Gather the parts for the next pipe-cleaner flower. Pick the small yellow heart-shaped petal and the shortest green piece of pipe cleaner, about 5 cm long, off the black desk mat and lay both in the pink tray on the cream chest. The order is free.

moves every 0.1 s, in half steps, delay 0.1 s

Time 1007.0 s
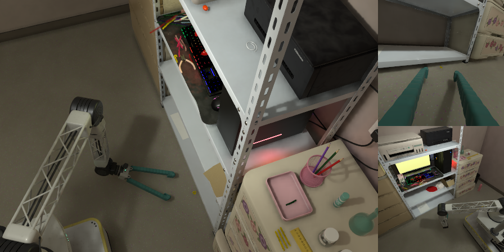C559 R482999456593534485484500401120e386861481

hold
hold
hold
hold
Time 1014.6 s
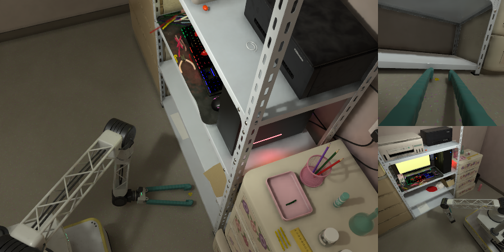C559 R512999444598519510510500401070e423884465

R500508518500500500460
R498516532500500500460
R498514524500500500460
R498506508
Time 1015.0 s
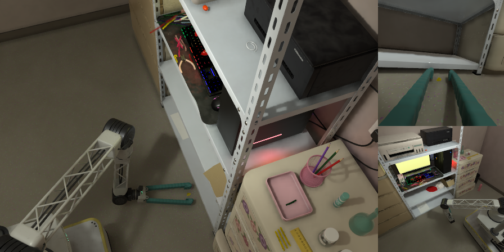C559 R512999448598519510510500401070e421885466

hold
hold
hold
hold
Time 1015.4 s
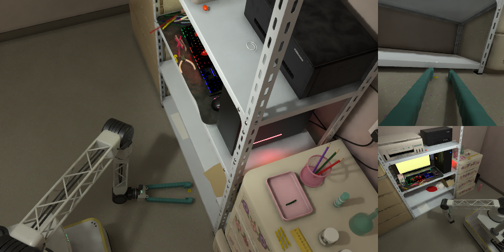C559 R511999449598519510510500401070e421886466

R500500500500500500460
R500500500500500500460
R500498500500500500463
hold
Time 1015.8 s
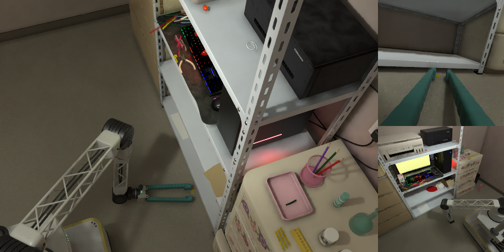C559 R511999449598519510510500401042e421886466

hold
hold
hold
hold
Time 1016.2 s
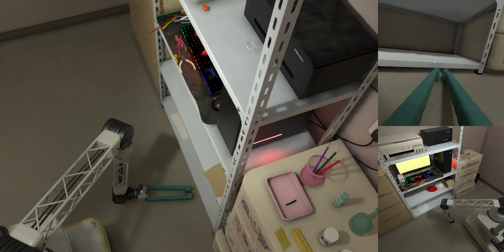C559 R511999449598519510510500401014e421886466

hold
hold
R500500500
hold
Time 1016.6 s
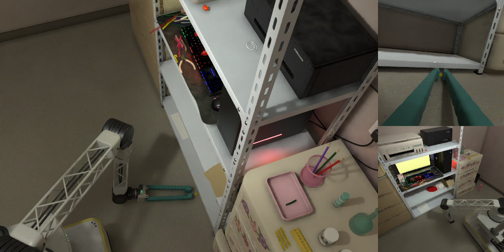C559 R511999449598519510510500401014e421886466

hold
hold
hold
hold
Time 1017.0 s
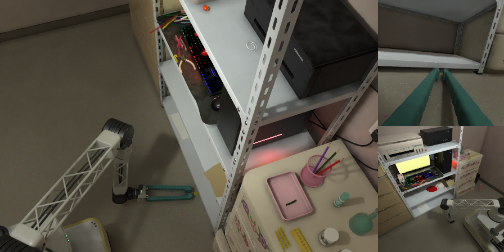C559 R511999449598519510510500401014e421886466

hold
hold
hold
hold
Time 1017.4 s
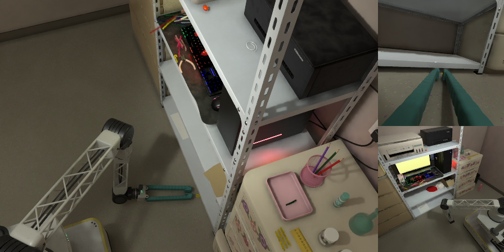C559 R511999449598519510510500401014e421886466

hold
hold
hold
hold
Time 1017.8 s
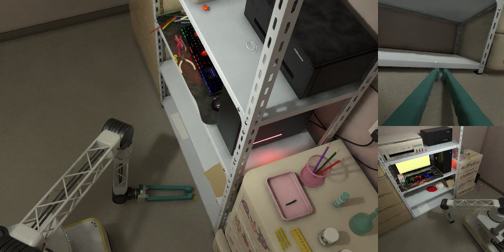C559 R511999449598519510510500401014e421886466

hold
hold
hold
hold
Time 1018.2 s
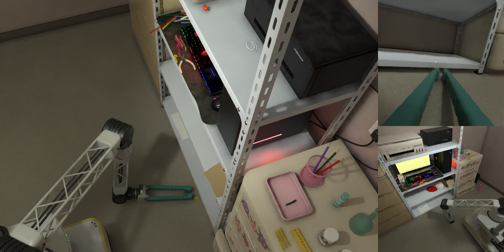C559 R511999449598519510510500401014e421886466

hold
hold
hold
hold
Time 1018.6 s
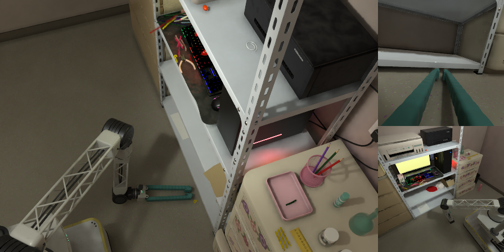C559 R511999449598519510510500401014e421886466

hold
hold
hold
hold
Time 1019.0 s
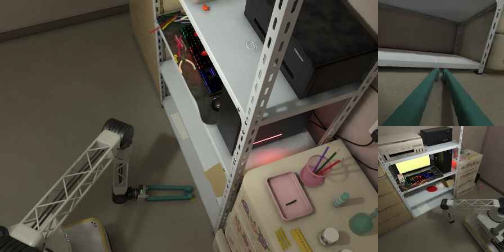C559 R511999449598519510510500401014e421886466

hold
hold
hold
hold
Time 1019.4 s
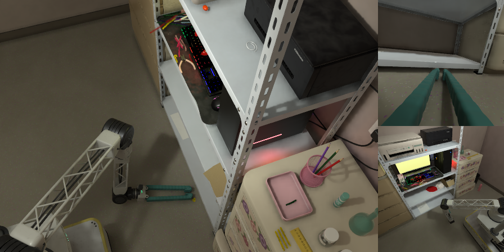C559 R511999449598519510510500401014e421886466

hold
hold
hold
R472488496500500500540
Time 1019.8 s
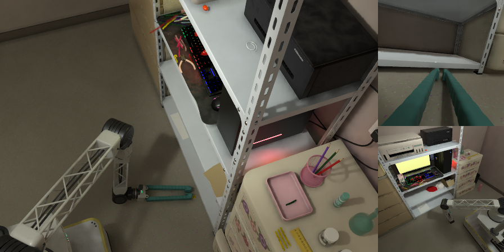C559 R511999449598519510510500401014e421886466

R448476495500500500540
R458480497500500500540
R484492498500502498540
R498500498500502498540
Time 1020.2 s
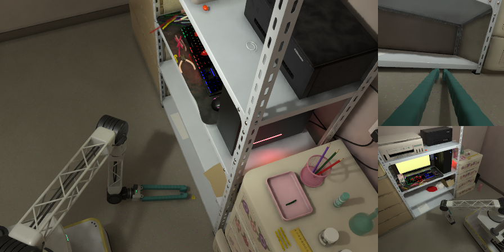C559 R504999448597520511511500401016e414883469

R500500500500500500540
R500500500500500500540
R500500500500500500540
R500500500500500500540
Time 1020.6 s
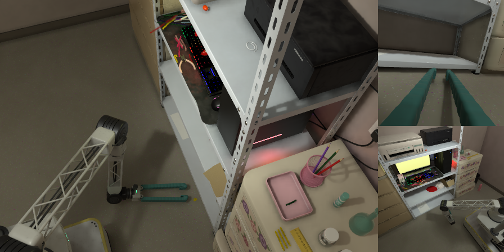C559 R504999448598519511511500401049e414884469

R500498500500500500540
R500500500500500500540
R500500500500500500533
hold
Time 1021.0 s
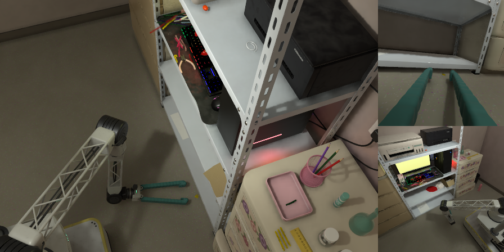C559 R504999448598519511511500401085e414884469

hold
hold
R524502492500490500460
R548504483500478500500
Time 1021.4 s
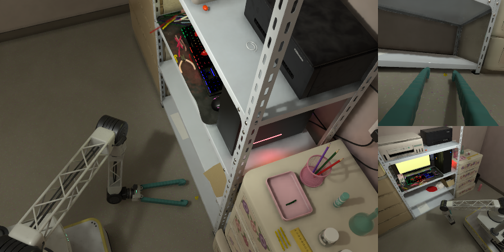C559 R504999448597519511512500401105e414884469

R558504479500472500500
R554502483502472500500
R536502487502478498500
R516502492
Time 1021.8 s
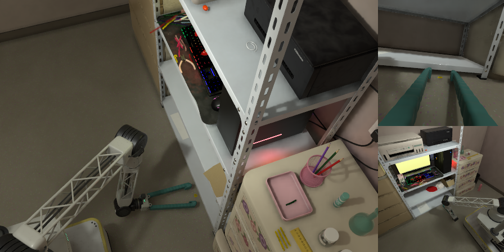C559 R516999444594520527527500404084e437887457

hold
hold
R500498500
R500498500
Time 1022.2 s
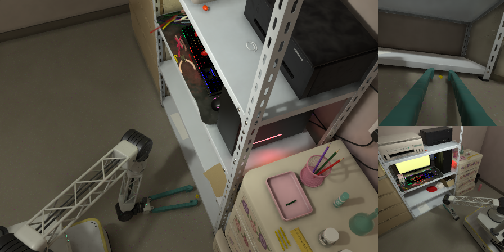C559 R516999444593519530531500405065e443890453

hold
hold
hold
R500500500
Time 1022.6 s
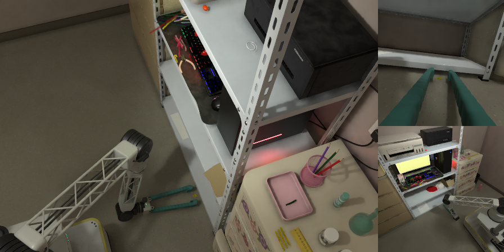C559 R516999444593519530531500405065e444890453

hold
hold
hold
hold
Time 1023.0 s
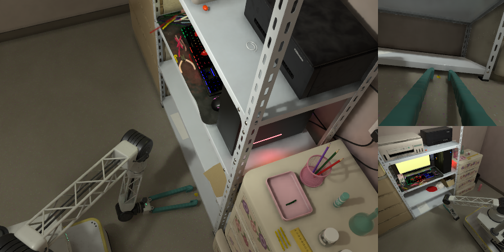C559 R516999444593519530531500405065e444890452

hold
hold
hold
hold
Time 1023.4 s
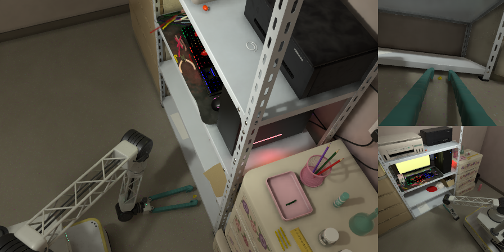C559 R516999444593519530531500405065e444890452

hold
hold
hold
hold
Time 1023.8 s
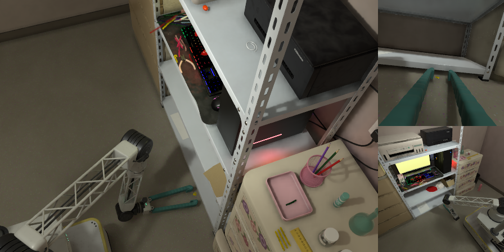C559 R516999444593519530531500405065e444890452

hold
hold
R504508516500500500460
R508518528500500500460
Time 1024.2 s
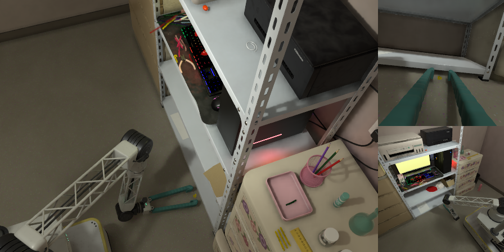C559 R516999444593519530531500405065e444890452

R506514522500500500460
hold
R500500502500498502460
R500500500500500502462
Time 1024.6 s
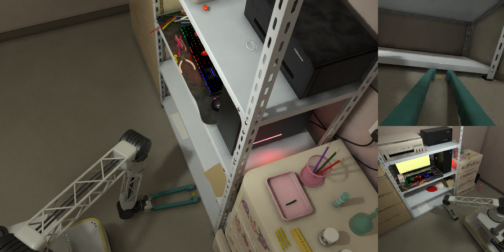C559 R517999448594518530531500405048e442891453

R500500500
hold
hold
hold
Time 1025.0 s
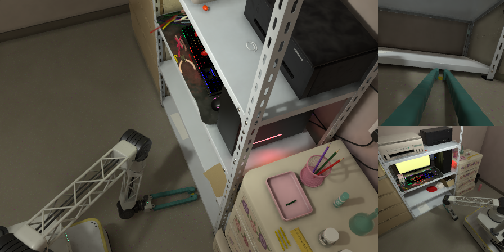C559 R518999448593519530531500405019e442891453

R500500500
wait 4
R500502500
hold
hold
R492500502500502500500
R486498502500504500500
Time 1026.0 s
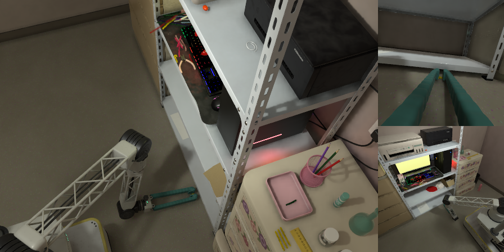C559 R518999448593519530531500405015e442891453

R480498504500506500500
R480498502500508500500
R476500504500510500500
R474500504500512500500
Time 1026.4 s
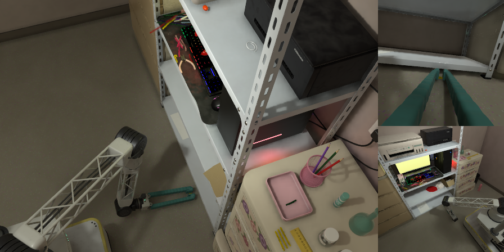C559 R514999448594519527527500404015e435890457

R470500506500512500500
R470498506500512500500
R468500504500514500500
R468500504498514500500
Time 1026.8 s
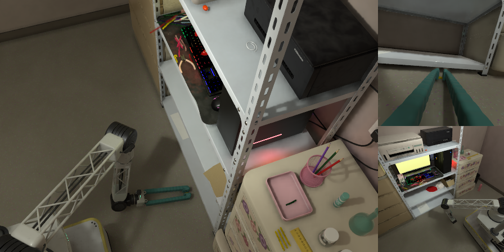C559 R508999449596519520520500402015e423889464

R466500506498514502500
R468498506500514502500
R468500504500514502500
R468500504500512500500
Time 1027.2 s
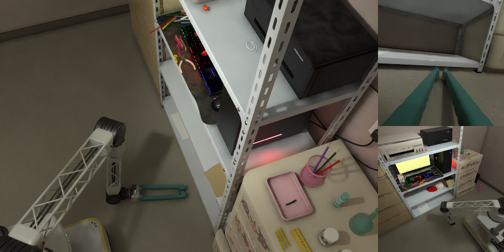C559 R502999450597519512513500401015e409887470

R468498506500512500500
R470500504500512502500
R472500506500512502500
R472500506500512500500
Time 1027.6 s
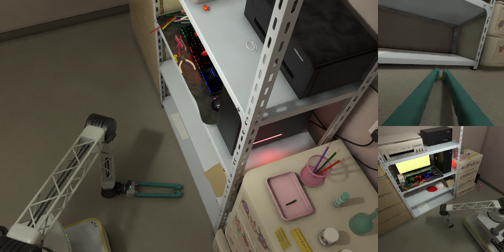C559 R494999451598519503503500400015e398886474

R474498504500510500500
R476498504500510502500
R480498504500508502500
R484500502500508500500
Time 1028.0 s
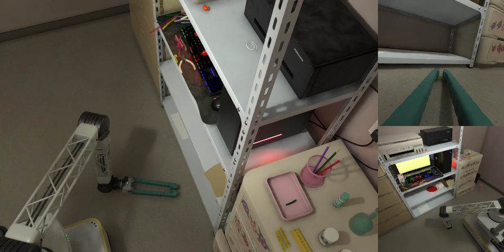C559 R489999452598519496496500400015e390884476

R490502500
hold
hold
hold
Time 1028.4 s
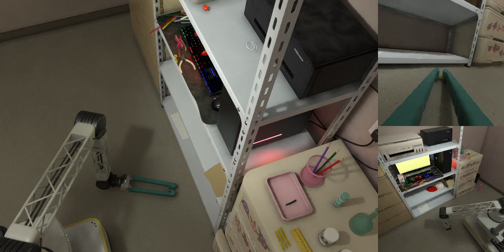C559 R487999453598519493493500400015e387884477

R500496500
R500494500
R500492502
R500492500
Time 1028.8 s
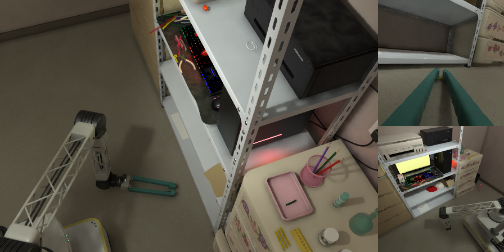C559 R487999453598519493493500400015e387883477

hold
hold
hold
hold
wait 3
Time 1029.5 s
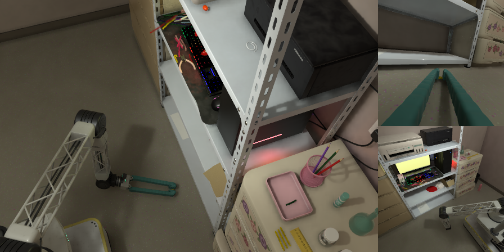C559 R487999453598519493493500400015e387882477

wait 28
R502482500496498502500
R504462500494498506500
R506438500492498510500
R508422498492498510500
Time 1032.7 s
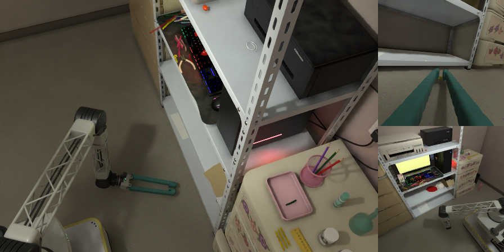C559 R487999453597521494495497400015e388877478

R510408498490496512500
R512398498490496512500
R512394496492498514500
R510394494492498512500
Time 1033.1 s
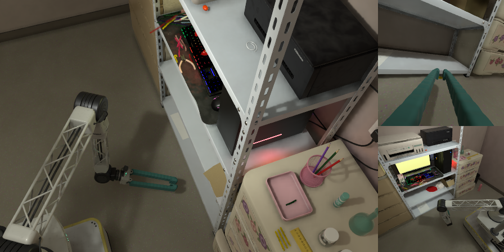C559 R489999452595530497500491400015e394851481

R512392494492498512500
R514394494494498512500
R514392492496500510500
R512394490496500510500
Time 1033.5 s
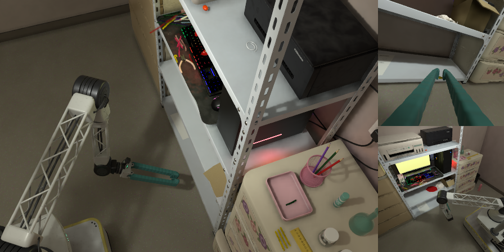C559 R491983451592540499505487401015e401819478

R512394490498498510500
R512394490498498510500
R514394488500498508500
R514394486500498508500
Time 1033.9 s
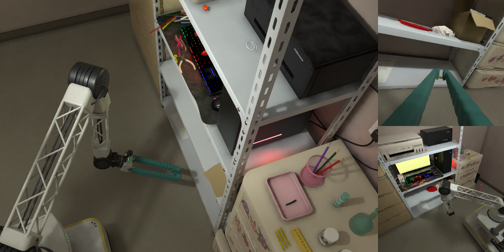C559 R494960449588547501508486401015e407787469

R514396486502496508500
R514394486504496508500
R514394484504498508500
R514392482504498506500
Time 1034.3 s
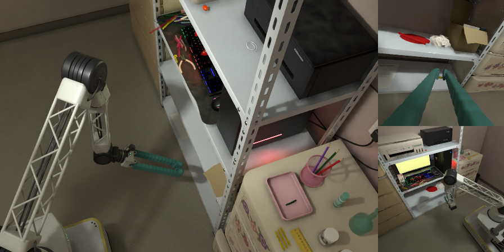C559 R496938446585553505512489401015e411758454

R514396482504496506500
R516398476504496504500
R518396474506496504500
R518396470506498504500
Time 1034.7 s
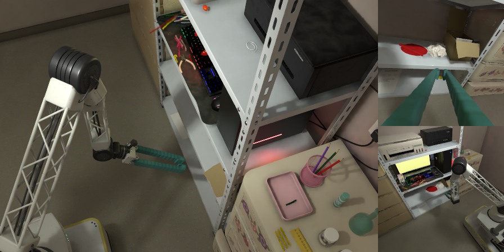C559 R499916441582556509516493402015e413731435

R519394464506498502500
R521396462506496502500
R521398458506498502500
R521402454
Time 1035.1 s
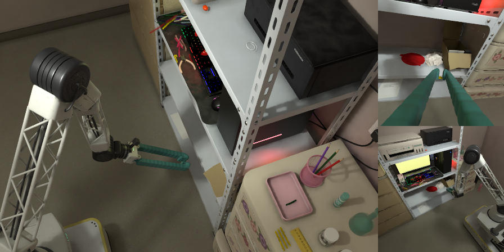C559 R504894433580558514519498402015e412708410

R521406452502502502500
R523408448
R523408446500502504500
R525410444500502504500
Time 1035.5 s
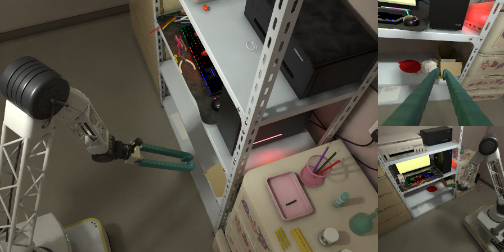C559 R508874423579559515518500402015e407689384

R525408438500502504500
R527412436500502504500
R527412434502504504500
R529416432
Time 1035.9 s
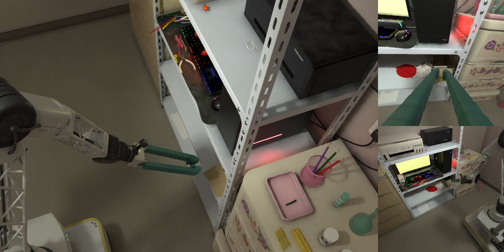C559 R514855410577562515518502402015e396675357

R529416430
R529418428500502500500
R527418428502502502500
R529420426
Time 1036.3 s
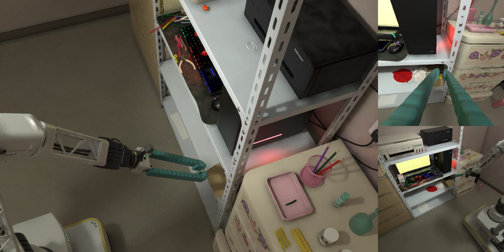C559 R520838395576563516517504402015e383668334

R529420426500504498500
R529420426500504496500
R529420428500502496500
R531420426
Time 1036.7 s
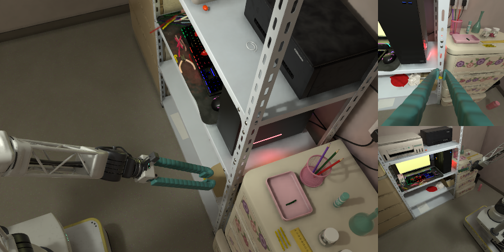C559 R526820380576563517517506402015e368664318

R531420426500502496500
R533420426500500494500
R535422427498500494500
R545426431496500494500
